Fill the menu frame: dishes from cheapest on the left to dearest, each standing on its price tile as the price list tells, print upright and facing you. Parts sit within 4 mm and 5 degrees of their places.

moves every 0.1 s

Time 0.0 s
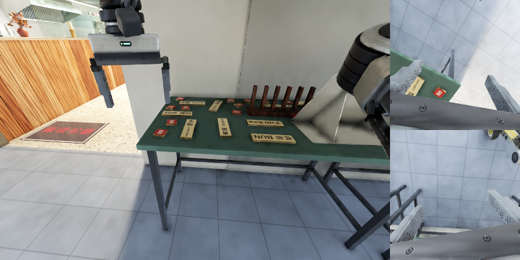C531 R631554283500600500402500479110e566508314 L467532334500600500402500479110e424491278

hold
R500498500 L500498500
R500493500e500493500 L500493500e500493500
R500486500e500485500 L500486500e500485500
R500480500e500480500 L500479500e500480500
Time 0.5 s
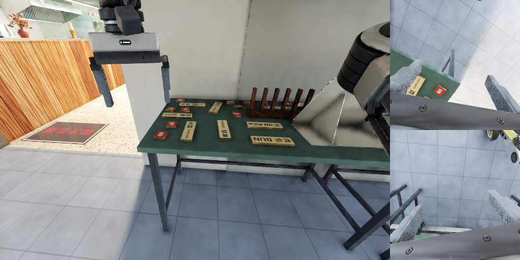C531 R631554284500600500402500479110e566509314 L467532334500600500402500478110e424492278

R500475500e500478499 L500475500e502478500
R500475500e500478499 L500476500e502479500
R500478500e500480500 L500479500e500480500
R500480500e500480500 L500480500e500480500
R500481500e500480500 L500480500e500480500
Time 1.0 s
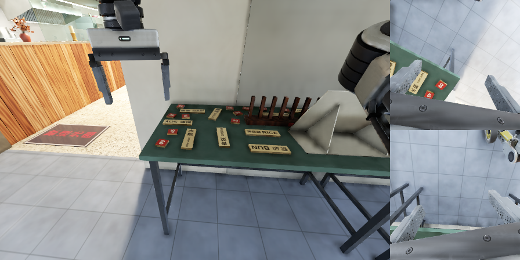C531 R631552284500600500402500479110e566508313 L467530334500600500402500479110e425491278

R500481500e500480500 L500481500e500480500
R500480500e500480500 L500480500e500480500
R500481500e500481500 L500481500e499480500
R500481500e500480500 L500481500e499480500
R500480500e500480500 L500480500e500480500
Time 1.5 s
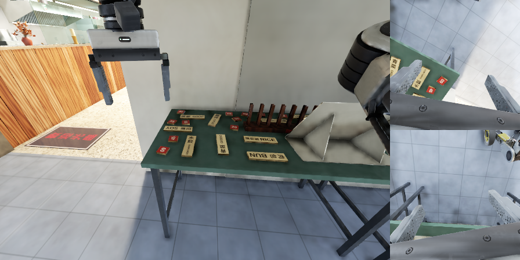C531 R631553284500600500402500479110e566509313 L467531334500600500402500479110e425491278

R500482500e500481500 L500482500e499481500
R500488500e500484501 L500488500e498483501
L500495500
R500499500
hold
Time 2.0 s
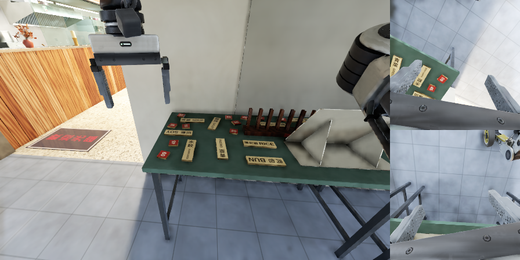C531 R631554284500600500402500479110e566508314 L467532334500600500402500478110e424491278

hold
hold
hold
R500500499
R501499497499502499500 L500500500
R501497495498504499500
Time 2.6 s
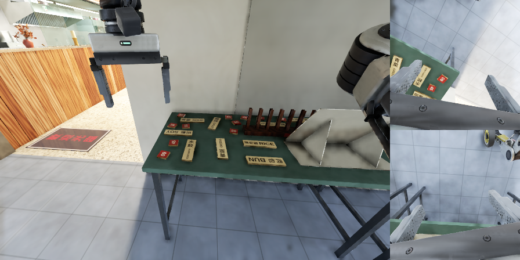C531 R631554283501600499402501481110e566508314 L467532334500600500402500479110e424491278

R501496493497505498500
R502495490495507497500e502510504
R503493488494509496500e504514505
R503491486494511496500e505514504
R502489484493512494500e504516504
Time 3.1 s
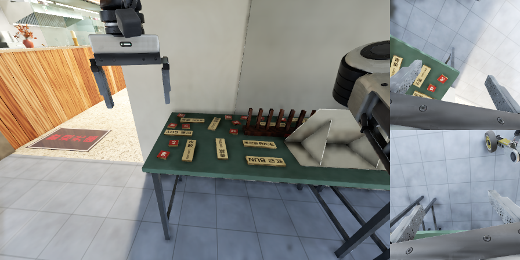C531 R633550276507599489400506497110e568514316 L467532334500600500402500478110e424491278

R501487483491514493500e503519505
R501484482491516492500e504520505
R500481482490517490500e506523504
R498479483490517488500e505526504
R496476484490518487500e506527503
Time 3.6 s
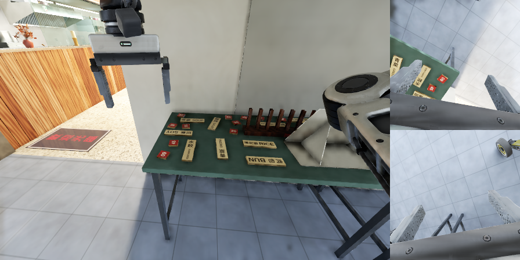C531 R632540267518593467407527524110e570526318 L467532334500600500402500479110e424491278

R495472485489520485500e508526501
R493465489485520482500e508530500
R491453497479520480500
R488440507472520478500
R482431518467520475500
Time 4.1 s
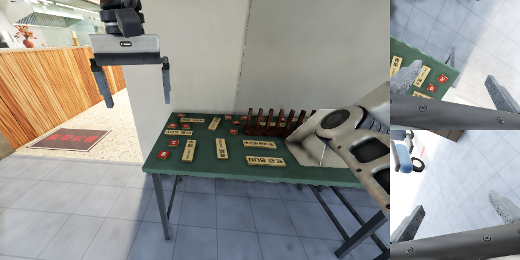C531 R627514266530561427439571535110e574541318 L467532334500600500402500479110e424491278

R474429531464520471500e506524496
R464433545462519467500e505525495
R452441561461517462500e507527493
R441452574461515457500e507525492
R429464575465513456500e502517495
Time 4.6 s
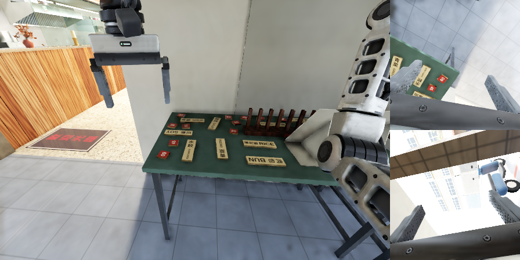C531 R601483297514479403509598481110e578554315 L467532334500600500402500479110e424491278

R415473565473512458500e496503501
R405479548482515461500e497492503
R405488530490522464500e505487501
R413502521497530468500e514487497
R423517522502534470500e522487493
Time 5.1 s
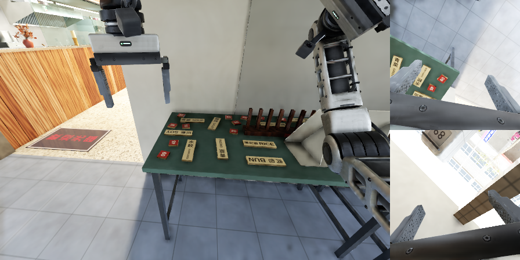C531 R552478318455466418550566444110e579551315 L467532334500600500402500479110e424491278

R433531529505535470500e525487491
R445544536507535469500e525488490
R459554543510535469500e525487489
R473561548515532470500e523486488
R483557545524523475500e514483493
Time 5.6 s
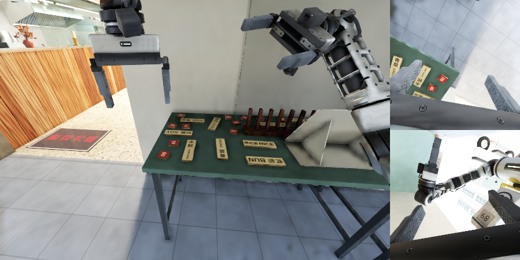C531 R528506340410518460543552426110e591545310 L467532334500600500402500479110e424491278

R486539533533509484500e504479499
R487522521536498491500e498478503
R488514516536492493500e495478503 Le499499500
R491513515535490492500e494478503
R494513516533489491500e495479501
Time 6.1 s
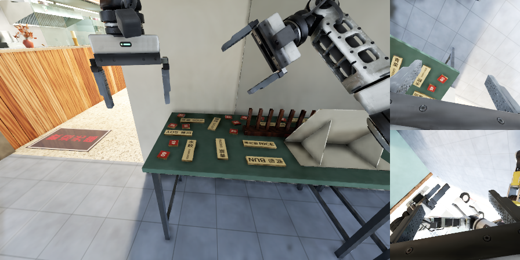C531 R522518351419554477558577474110e590533310 L467533334500600500402500478110e424491278

R498512516532487491500e495478501
R502510516531486490500e495480500
R505509516529485489500e496480498
R508508516527485487500e496479498
R512506516525485487500e497479497
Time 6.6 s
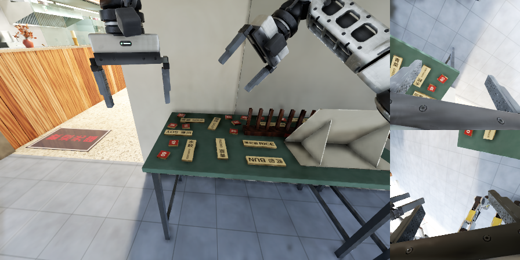C531 R525524360437578493572561533110e587522310 L468532334500600500402500479110e424491278

R514504515523484486500e496481497
R516502515522484486500e496482497
R517500514520483485500e496483496
R520499513517484485500e497483495
R521497512515485485500e498483493
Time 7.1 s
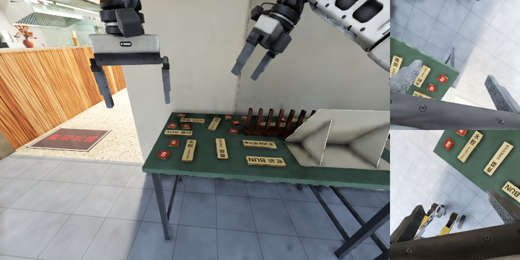C531 R535524368460591509567522571110e585512308 L467533334500600500402500479110e424491278

R522495511514485485500e498485494
R522494509512486485500e498486494
R522493508511487486500e499487494
R522492507509488487500e499488494
R521491506508489487500e498488495
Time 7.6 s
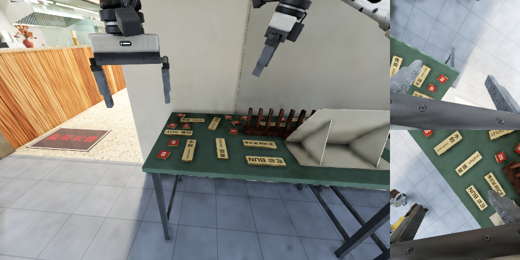C531 R547520372482596521547490588110e585504305 L467532334500600500402500479110e424491278

R520491505507490487500e499489495
R519492504505491488500e499491495
R517492503504492490500e499491496
R515492503503493491500e498493496
R514493502503494492500e500494496
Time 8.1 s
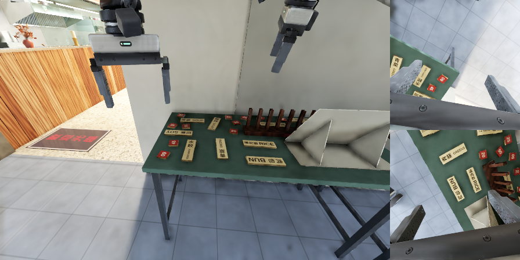C531 R556516374497596528529474592110e584499302 L467532334500600500402500479110e424491278

R512494501502495493500e500494496
R510495501502496494500
R508495501501497495500
R506497500501498497500
R503499500
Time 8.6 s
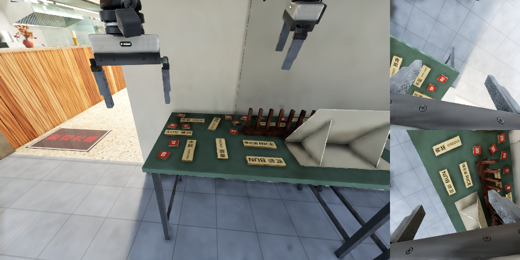C531 R561514375504595531521469593110e584497301 L467533334500600500402500479110e424491278

R501499500500500499500
hold
R500500500
hold
hold
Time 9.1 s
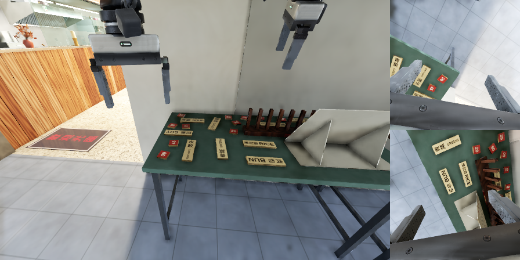C531 R561513375504595530521469593110e584497301 L467532334500600500402500479110e424491278

hold
B502500499
B508500494
B517500486
B527499479
B536499472
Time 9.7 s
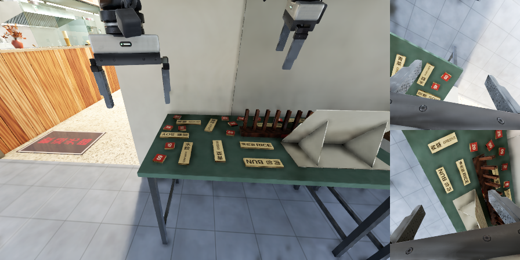C531 R561513375504595531521469593110e584497301 L467532334500600500402500479110e424491278

R501501501 B545499465
L501501501 B552498460
B557498456
B561497452
B565497449
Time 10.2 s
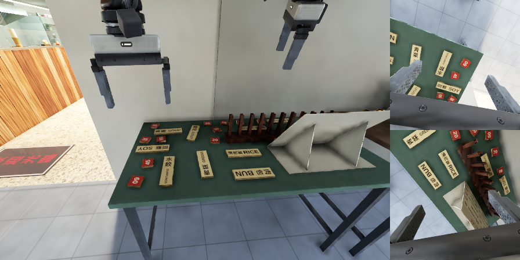C531 R562513375504595530521469593110e584497301 L468533334500600500402500479110e424491278

B567497447
B567497447
B566496448
R501500499 B564496449
B561497452
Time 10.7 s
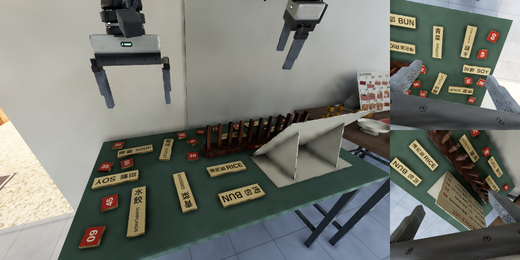C531 R562513375504595530521469593110e584497301 L468533334500600500402500479110e424491278

B556498456
B550499461
L500499499 B542499467
B534499473
R499499499 B526499480
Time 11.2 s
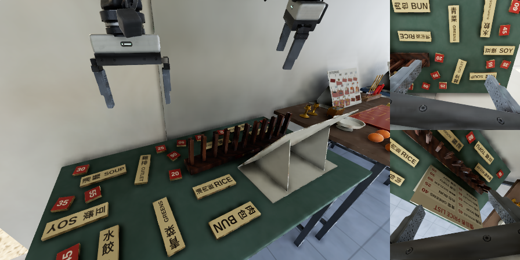C531 R562514374504595530521470593110e584497300 L468533334500600500402500479110e424491278

B516500487
L499499499 B507500494
L499499498
R500499499
hold
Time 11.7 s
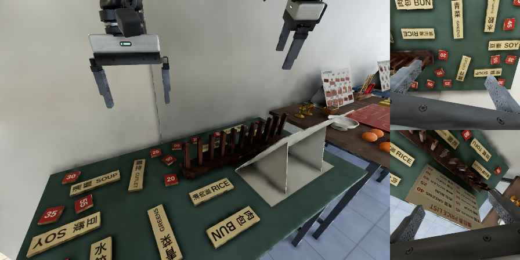C531 R561513375504595530521469593110e584497301 L467532334500600500402500479110e424491278

hold
hold
B500500500
B494500506
B484500517
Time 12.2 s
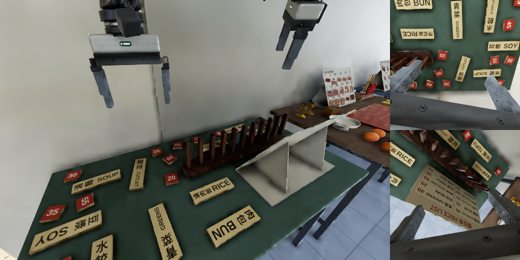C531 R561514375504595530521470593110e584497301 L467533334500600500402500478110e424491279

B472499529
R499498498 B461499540
R499499499 L499499498 B451498550
B444497558
R499499499 B439496564
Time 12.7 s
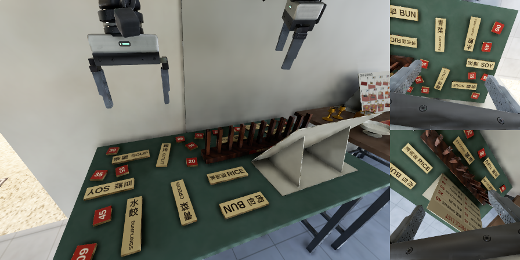C531 R561513375505595530521470593110e585497302 L467532334500600500402500479110e425491283

B437496567
B437496567
B439496564
B443497559
B450498552
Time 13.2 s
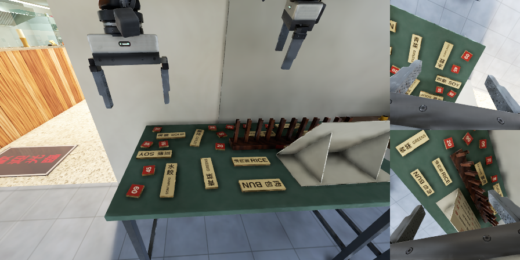C531 R561513375505595530521469593110e584497302 L467532334500600500402500479110e424491282

B459498543
R501501501 B469499533
L501501502 B481499521
R501501501 B493500508
L501501502 B500500497
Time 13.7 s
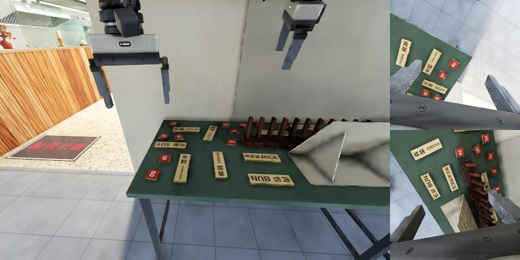C531 R561513375505595530521469593110e584497301 L467532334500600500402500479110e424491278

R501501502 B501500488
L501500500 B500500481
B499500473
R501500499 L501500500 B499500466
B500500459
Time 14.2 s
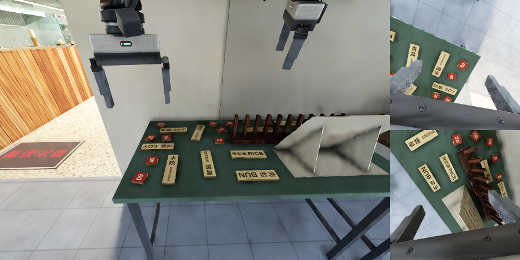C531 R561513375505595530521469593110e583497302 L468532334500600500402500479110e423491277

B500500453
R501500500 B500500447
B499500441
L501500500 B499500435
B500500431
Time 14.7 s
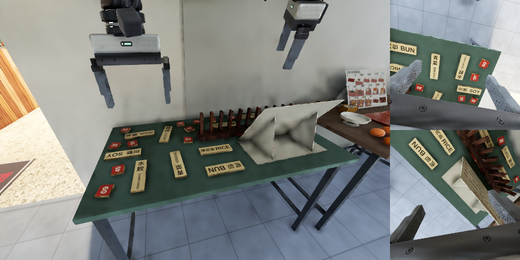C531 R562513375504595530521469593110e582497303 L468532334500600500402500479110e423491276

B500500427
R500500500 B500500424
B500500421
B500500420
B500500419
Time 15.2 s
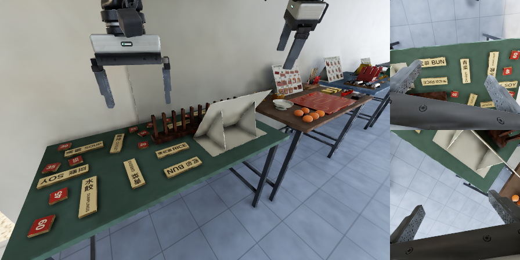C531 R562513374504595530521469593110e582497303 L468533334500600500402500479110e423491276

B500500418
B500500418
B500500420
B500500422
B500500424
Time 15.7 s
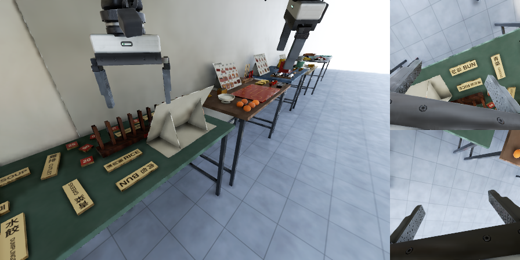C531 R562513374504595530521469593110e582497303 L468533334500600500402500479110e423491276

B500500427
B500500431
B500500436
B500500442
B500500448
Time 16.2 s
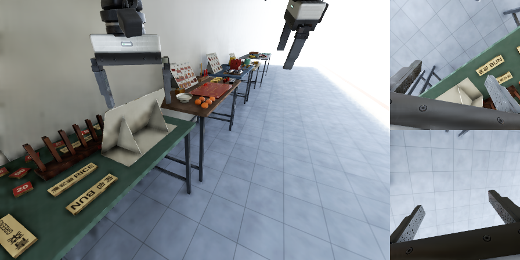C531 R562513374504595530521469593110e583497302 L468532334500600500402500479110e423491277

R499500500 B500500454
B500500460
L499500500 B500500467
B500500474
R499500500 B500500482
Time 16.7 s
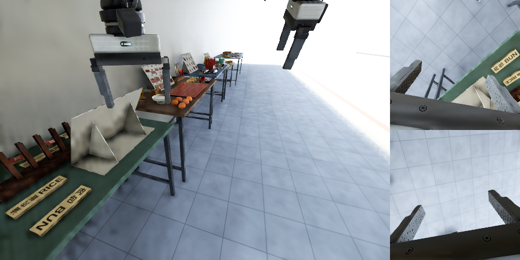C531 R562513374504595530521469593110e584497301 L468532334500600500402500479110e424491278

R498500501 L499500500 B500500490
hold
hold
hold
hold
hold
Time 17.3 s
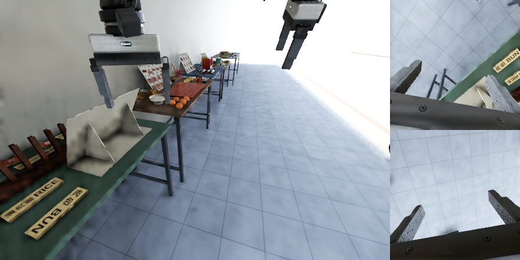C531 R561513375504595530521469593110e584497301 L467532334500600500402500479110e424491278

B502500503
B508500511
B514500520
R498501502 B521501529
B527501538
